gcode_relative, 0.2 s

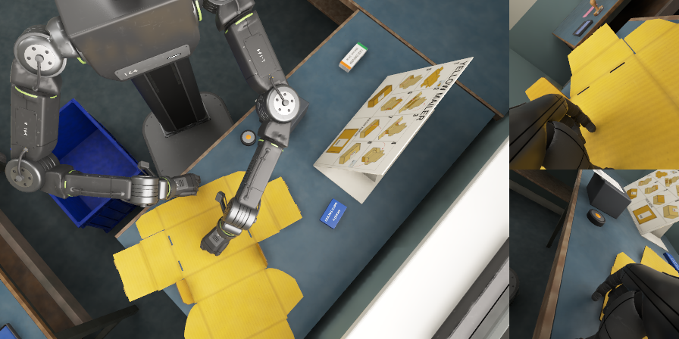R 383 -60 14, -6 -4 -100, 8 100 -4, 33, tips 13 8 104, 13 70 106, 5 36 62, -8 34 56, -18 33 50. L 571 -49 15, 0 0 -100, -29 96 0, 31, tips 12 -9 104, 12 -70 105, 5 -37 63, -8 -34 55, -18 -33 50. Base. Camera 674 27 1045, -24 11 -96, 41 91 1

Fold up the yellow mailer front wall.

T1 G91 G1 X4.9 Y0.8 Z-0.2 A-0.4 B-0.2 C-5.8 S32.8
T2 G91 G1 X-1.2 Y0.2 Z0.3 A0.0 B0.0 C0.0 S36.9
T2 M100 (thumb) 0.5 0.9 -0.1
